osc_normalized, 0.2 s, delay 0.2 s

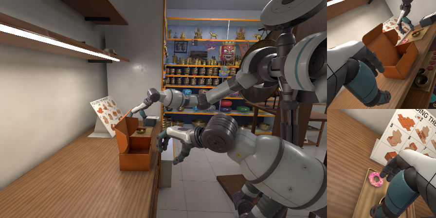R 802 -325 945, 0 -1 -100, 99 -15 0, 78, tips 21 9 153, 30 108 155, 6 108 154. L 572 233 1012, 31 -29 -90, -66 62 -43, 50, tips 21 -23 153, 30 -93 155, 6 -93 154. Base. Camera 595 792 1316, 1 -98 -22, -100 -2 3

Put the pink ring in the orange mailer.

[0.000, 0.000, 0.000, 0.000, 0.000, 0.000, -0.32, 0.000, 0.000, 0.000, 0.000, 0.000, 0.000, 0.000, 0.000, 0.000, 0.000, 0.000, 0.000, 0.000, 0.000, 0.000, 0.17, 0.000, 0.000, 0.000, 0.000, 0.000, 0.000, 0.000, 0.000, 0.000, 0.199, -0.007, -0.001]
